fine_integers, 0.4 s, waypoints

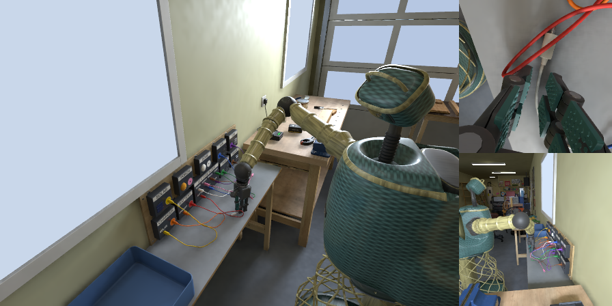R 593 -177 28, 2 4 -100, 76 -65 -1, 20. Base. Camera 325 843 942, 27 -84 -48, -96 -29 -2
59312,-17672,2837,-28285,-12968,-636,1999,0,0,0

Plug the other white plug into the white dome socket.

59922,-16967,2810,-28286,-12962,-674,2002,8,0,-1
